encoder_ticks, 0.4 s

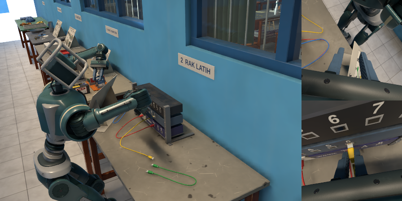R joints 107 20 -113 105 63 -70 97, 527 -48 917, 59 -3 -81, -6 -100 0, 12. L joints 127 63 -103 99 152 -109 -84, 320 246 1135, -46 -45 -76, -70 71 1, 34. Torso joints 330. Base. Camera -235 -1445 1742, 44 80 -41, 86 -51 -7
3266,2273,761,3247,2766,1252,3157,12,3497,2764,875,3173,3781,809,1087,34,330,0,0,2048

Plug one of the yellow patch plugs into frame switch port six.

3260,2270,762,3217,2768,1261,3135,0,3495,2762,875,3171,3781,809,1085,34,330,0,0,2048
